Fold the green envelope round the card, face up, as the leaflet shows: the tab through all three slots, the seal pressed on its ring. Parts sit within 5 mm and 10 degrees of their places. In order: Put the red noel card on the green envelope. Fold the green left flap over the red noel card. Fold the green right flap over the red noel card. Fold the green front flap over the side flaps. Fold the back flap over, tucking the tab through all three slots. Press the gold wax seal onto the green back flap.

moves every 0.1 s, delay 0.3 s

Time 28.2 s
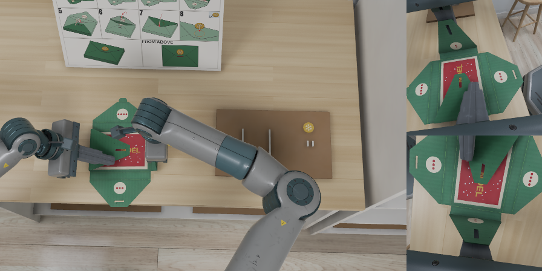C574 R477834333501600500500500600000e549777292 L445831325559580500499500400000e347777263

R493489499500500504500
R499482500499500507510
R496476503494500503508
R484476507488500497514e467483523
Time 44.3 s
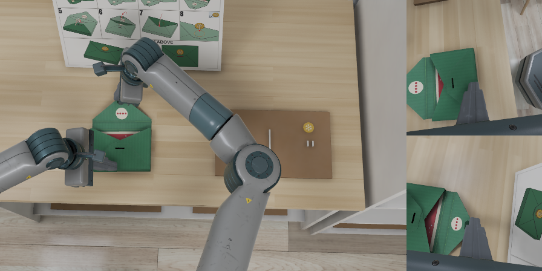C574 R448827367466594501500499600000e529769304 L446829321534594507503506400000e354761268

hold
hold
hold
hold
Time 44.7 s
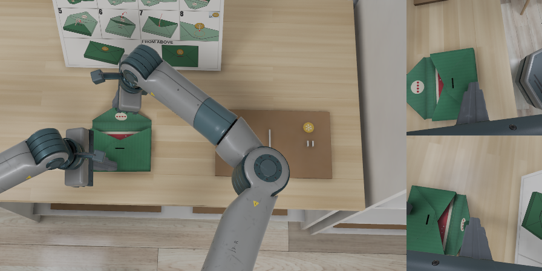C574 R448824361466594501500499600000e532769302 L446829321534594507503506400000e354761268

hold
hold
R499506486492497500500
R499514475485495500500
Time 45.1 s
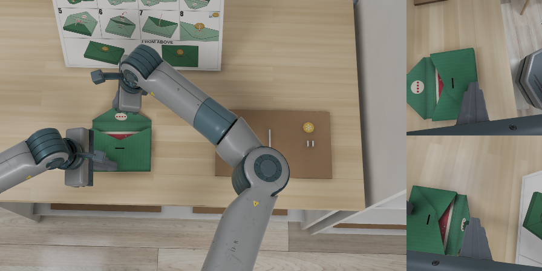C574 R448824361466594500500500600000e532769302 L446829321534594507503506400000e354761268

R499522478483494500500
R499525492488496500500
R499522503499500499500
R500516507510504499500
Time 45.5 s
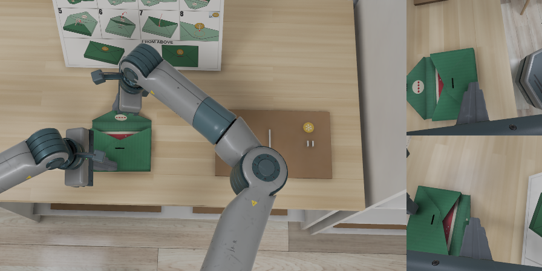C574 R448825359466594495498504600000e531770303 L446829321534594507503506400000e354761268

R501508502515505499500
R501502495514504500500
R500498493509503500500
R499495494
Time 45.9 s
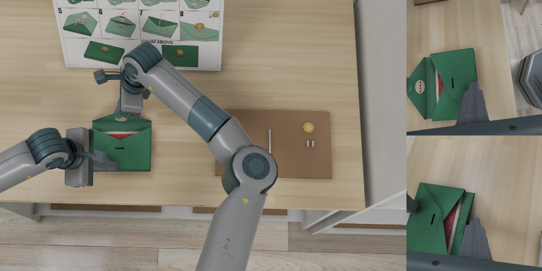C574 R447834357466593486496513599000e528773303 L446829322535594507503506400000e354761268

R499491494
R499489492
R499489489
R499491487
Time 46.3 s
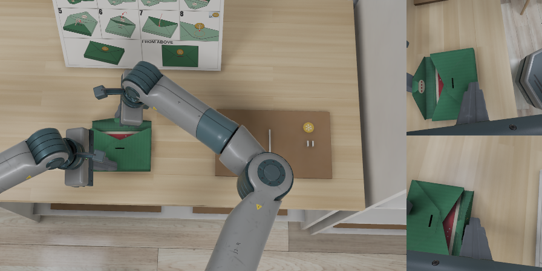C574 R448834356466594500500500600000e535773300 L446829322534594507503506400000e354761268

R499494486
R499496487498499500500
R500494493493498495500
R501489498488497489500
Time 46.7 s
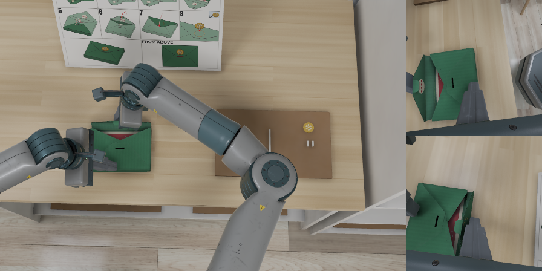C574 R448830353466594501500499600000e537772300 L446829321534594507503506400000e354761268

R502484495485496484500e456479522
R502484487484496483540
R503492486484497482540
R504502489485498483540
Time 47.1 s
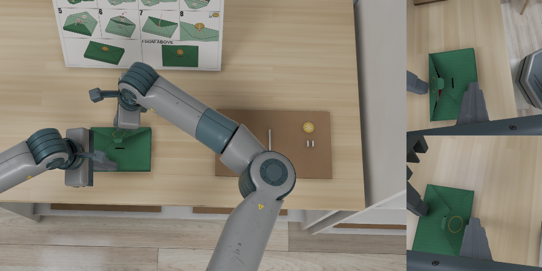C574 R448829351471596494499506600000e534770302 L446829321534594507503506400000e354761268

R503508494487499486511
R501510495490499490500
R500507493494500494500
R500504491
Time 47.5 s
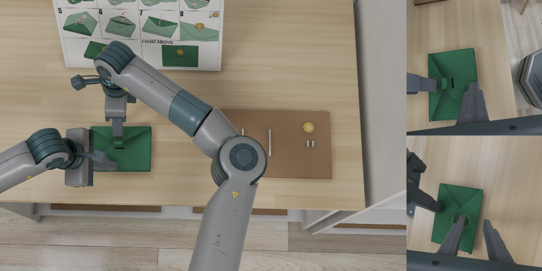C574 R449826347491596475498525597040e519764308 L446829321534594507503506400000e354761268

R500501491
R500500493500500500500
hold
hold
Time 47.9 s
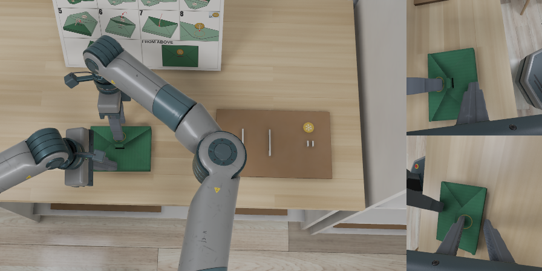C574 R450828345500594466500534594042e511765309 L446829322534594507503506400000e354761268

hold
R500500500
R500501500
R500502500
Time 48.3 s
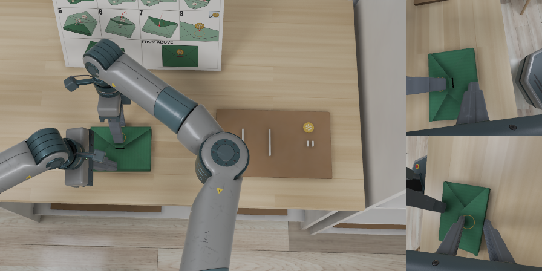C574 R450829343500594466500534594042e512765309 L446829322534594507503506400000e354761268

R499503499
R499504499
R499505498
R500505498
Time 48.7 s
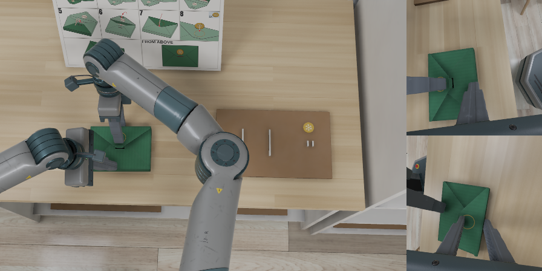C574 R450829344500594466500534594042e512766309 L446829322534594507503506400000e354761268

R500504498
R500502498
hold
hold
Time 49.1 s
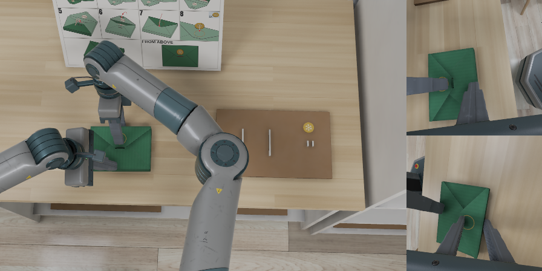C574 R450831343500594466500534594042e512767309 L446829322534594507503506400000e354761268

R500502498
R500504498
R500505497 L499501499
R500505498 L498494499
L491486497500500501500
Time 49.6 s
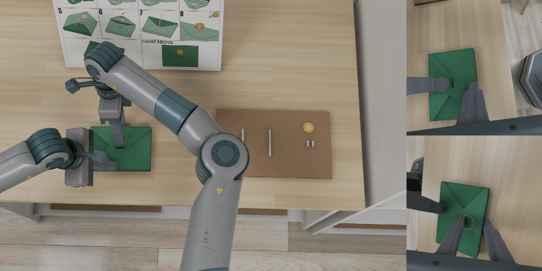C574 R450831343500594466500534594042e513767309 L446829322534594507503506400000e354761268

L481479496499501502510
R500499499 L467476497498501503509
R502494501 L456478500498501503526e475482494
R510486503503499500500 L448481503498501503500
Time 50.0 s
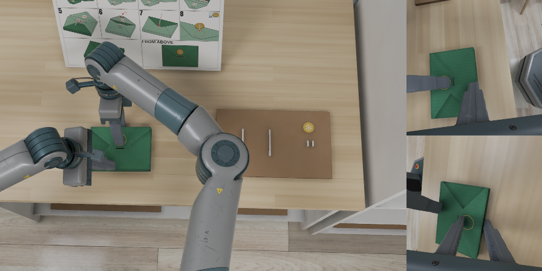C574 R450832343500594465500535594043e513767309 L445827321534594507503506400000e353760268

R520478505504499500500 L445484503497501503520
R536476505505499500500 L444486503497501503500
R550480504505500500500 L446489504497501503517
R560485503505500500500 L452492504498500503500
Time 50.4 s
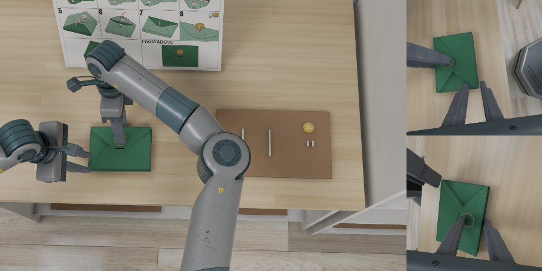C574 R451830344500594466500534594042e513767309 L429820322530595504501504400040e344754265

R563489502505500500500 L462494503498500503500
R563492501504499500500 L476496501
R563494501504499500500
R564495500504499500500
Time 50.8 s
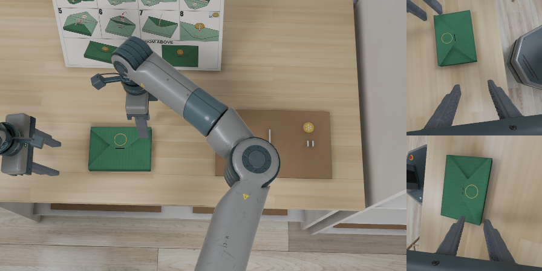C574 R469823346500596473499527596042e527762305 L412817324527596501501501400060e335751262

R564496500505500500500
R564497500505500500500
R564498500505499500500e538493473
R564499500505499499500
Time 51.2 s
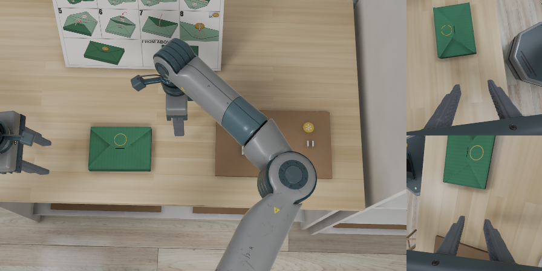C574 R491821347500597478498522597042e544761298 L407816324526596500500500400060e332750261

R564500499505499499500
R564501499504500499500
R564501500504500500503
R563501500505500500500
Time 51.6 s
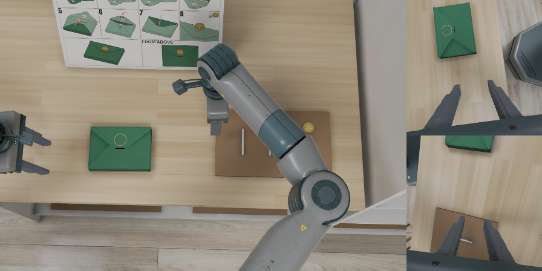C574 R513821347500599484497516599042e559758288 L407816324526597500500500400060e332750261

R563502499505499500500
R563503499505499499500
R564504499505499499500
R563506499505499500500
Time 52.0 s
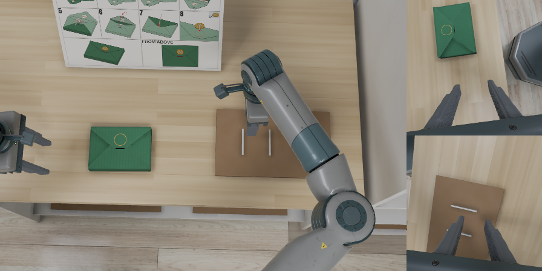C574 R536822347500599489497511599045e570757278 L408816324526597500500500400060e332750261

R561508499505500500500
R552510499505500500500
R540511500505500499500
R523508499504499499500
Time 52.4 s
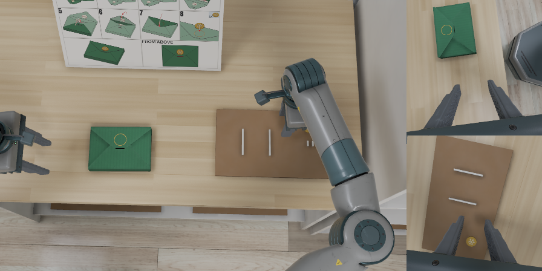C574 R558824348500600494496505600045e577756269 L407816324526597500500500400060e332750261

hold
hold
hold
hold
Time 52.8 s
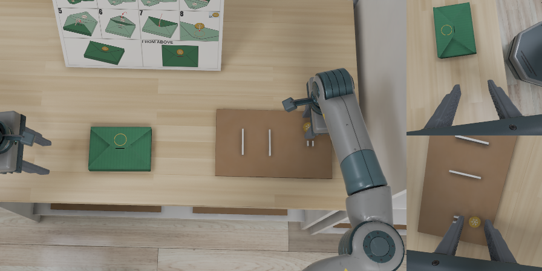C574 R571828348500600499496501600045e581755263 L408816324526597500500500400060e332750261

hold
hold
L500498498
hold
hold
L499499498
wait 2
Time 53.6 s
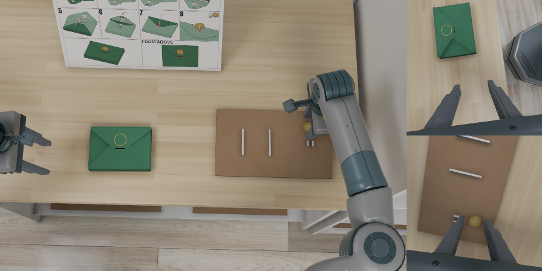C574 R571828348500600500495500600045e582755263 L408816324526597500500500400060e332750261

R501505500500500500495
R502512501500501500493
R502514501
R501511500
hold
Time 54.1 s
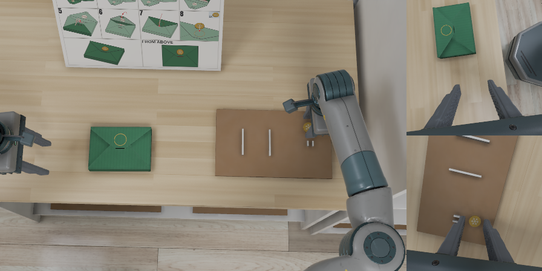C574 R572829348500600500495500600038e582755263 L407816324526597500500500400060e332750260

R500501499
hold
R500499499500500500496
hold
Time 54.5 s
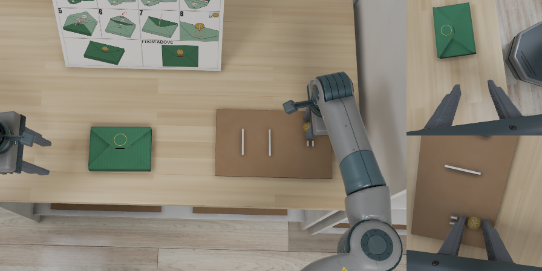C574 R572833348500600500496500600038e581757264 L408816324526597500500500400060e332750260

R499499498500500500491
hold
R498498499
R489489498501500500500
R477480498501500500497
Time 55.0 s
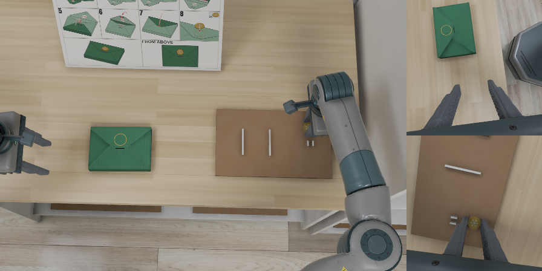C574 R572833348500600500496500600027e581757264 L407816324526597500500500400060e332750260

R460475496501500500497
R446477496
R437482494500501500500e492497513
R434487494500501500500
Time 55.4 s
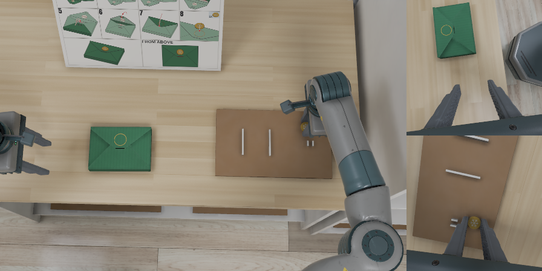C574 R569831348500600500496500600027e581756263 L408816324526597500500500400060e332750260

R433489494
R432491494
R432493493500501501500
R432495494
